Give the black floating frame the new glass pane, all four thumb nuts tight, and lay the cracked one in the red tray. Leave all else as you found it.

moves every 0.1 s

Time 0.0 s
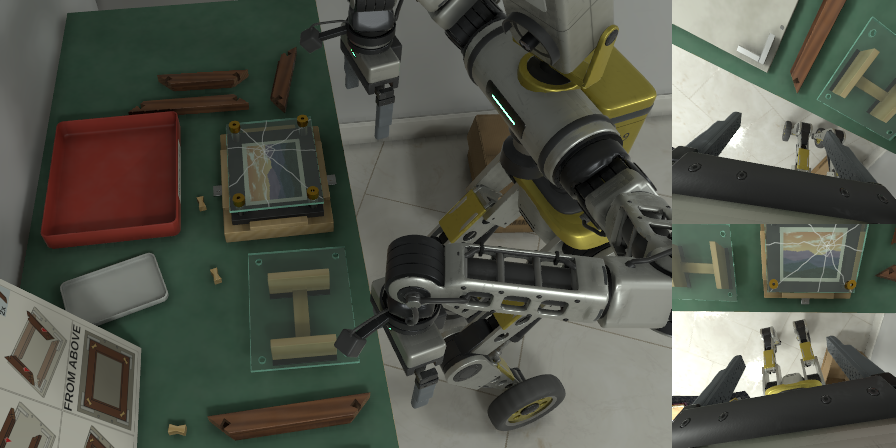C553 R512688450500600500464500593110e509646521 L521709353500600500464500593110e593660349

hold
R500498500 L500498500
R500493500e500493500 L500493500e500493500
R500485500e500484500 L500485500e500484500
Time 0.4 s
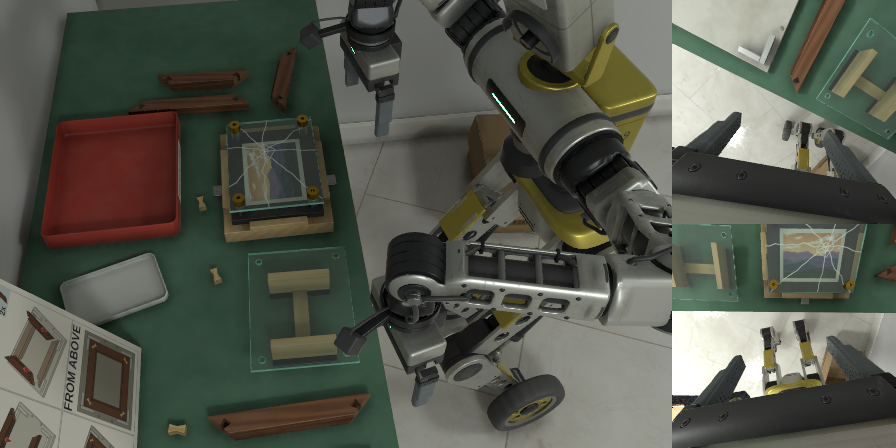C553 R512687450500600500464500593110e509645521 L521708353500600500464500593110e593659349

R500478500e500478500 L500478500e500478500
R500474500e501477499 L500474500e500477501
R500474500e501478499 L500474500e500478501
R501478500e500479500 L500477500e500479500
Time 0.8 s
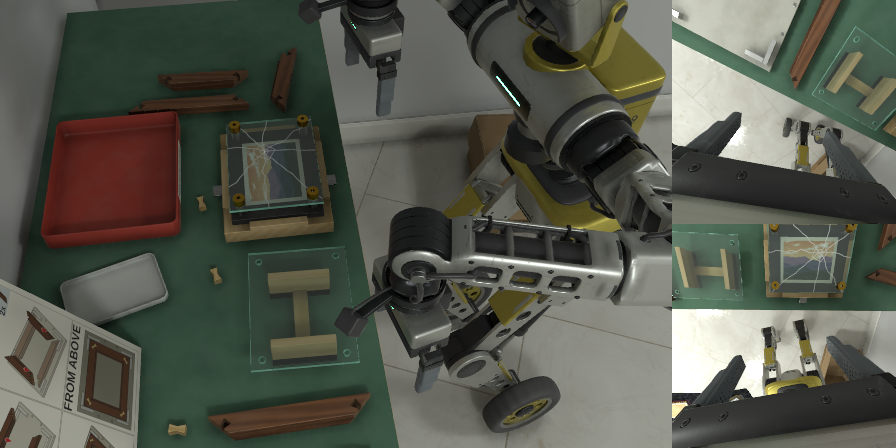C553 R512675450500600500464500593110e509636521 L521696353500600500464500593110e593649350

R500479500e500479500 L500479500e500478500
R500479500e500479500 L500480500e500479500
R500480500e500480500 L500480500e500479500
R500480500e500480500 L500480500e500480500
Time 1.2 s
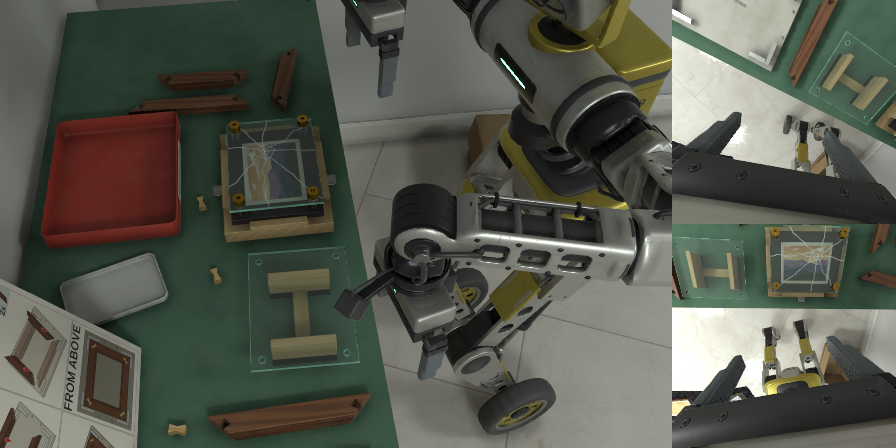C553 R512667450500600500464500593110e509627521 L521687353500600500464500593110e593640350

R500480500e500480500 L500480500e500480500
R500480500e500480500 L500480500e500480500
R500483500e499480500 L500483500e500481499
R500488500e498483501 L500488500e500484498
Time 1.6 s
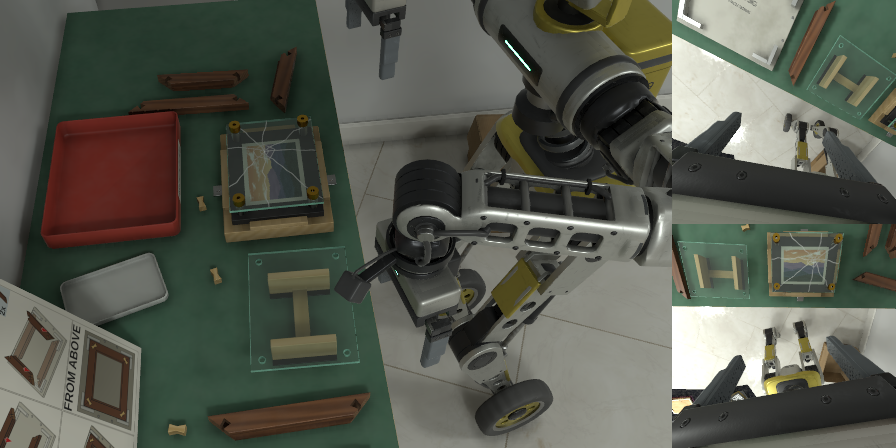C553 R512659450500600500464500593110e509618521 L521680353500600500464500593110e593631350

Re499491501 Le500491499
hold
hold
hold
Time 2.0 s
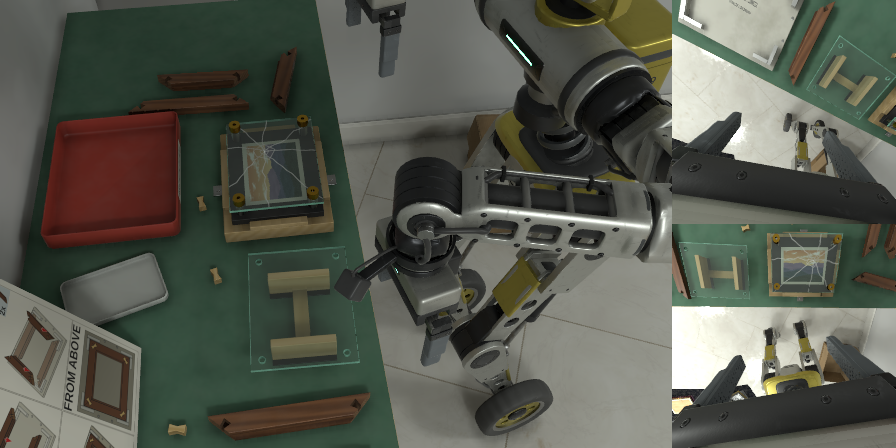C553 R512658450500600500464500593110e509616521 L521679353500600500464500593110e593629349

hold
B499500499
B492500492
B479500480
B465501467
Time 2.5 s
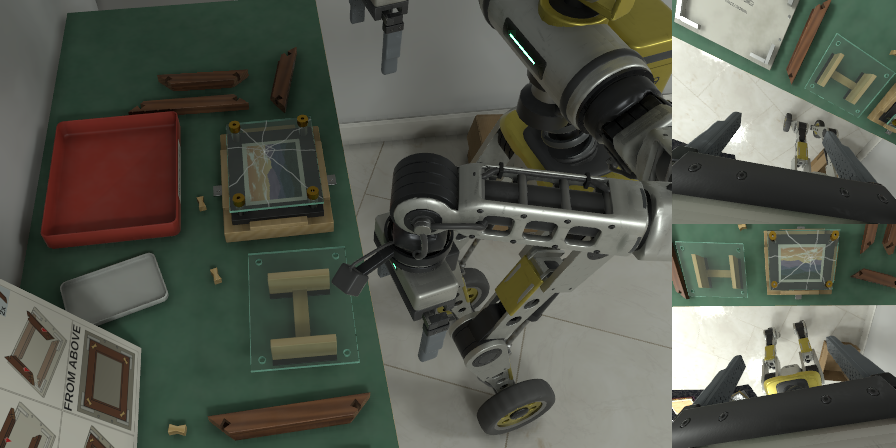C553 R515658453500600500467500594110e514616525 L521680356500600500467500594110e593629351

L502498502 B453502456
B445503448
R501500501 L500500501 B439503442
B437503440
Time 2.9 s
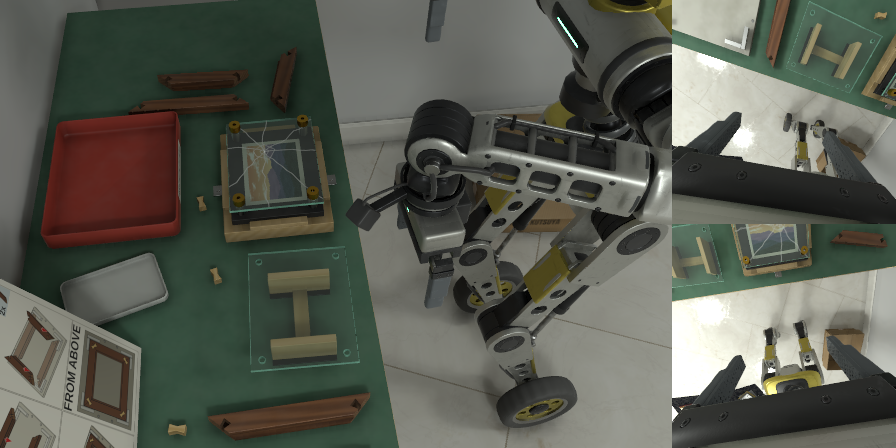C553 R535658472500600500481500598110e544616543 L527679375500600500481500598110e597629359

L500499501 B439503442
B445503447
B453503455
R498500499 L499501498 B464502465
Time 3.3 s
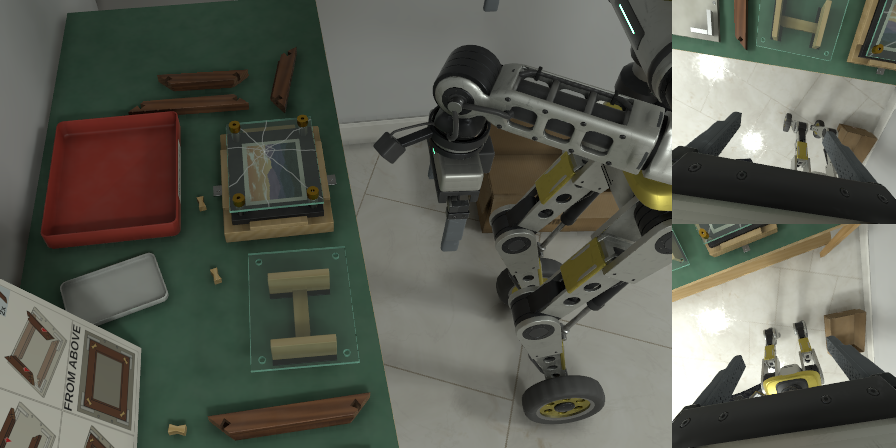C553 R558658487500600500495500600110e580616557 L535679393500600500495500600110e602629367

B477501477
L499501499
R497501499 L499501499 B506500499
B520499501
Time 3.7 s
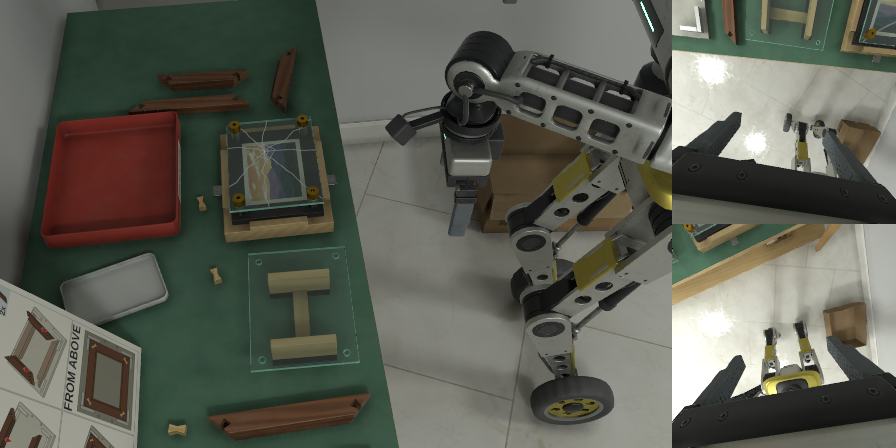C553 R567658492500600500501500600110e588616559 L539679399500600500501500600110e603629368

R498501499 B534499500
B545500500
B554500500
B560500500
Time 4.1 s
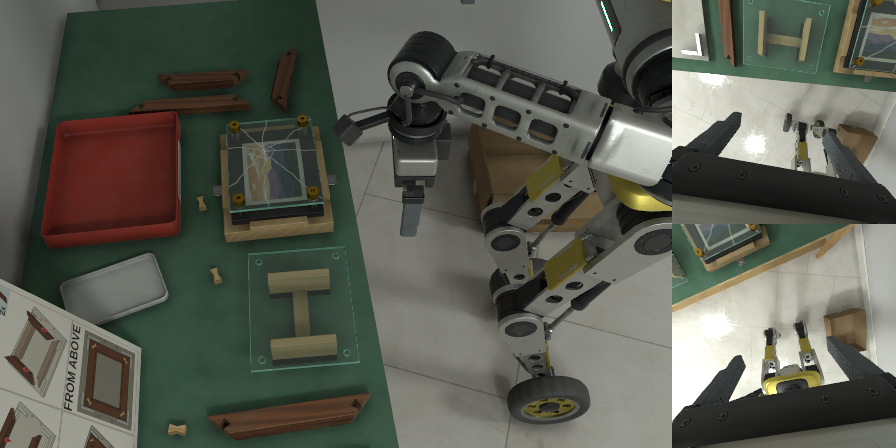C553 R547658492500600500501500600110e570616559 L520679398500600500501500600110e586629369

B563500501
B562500501
B559500500
B553500500
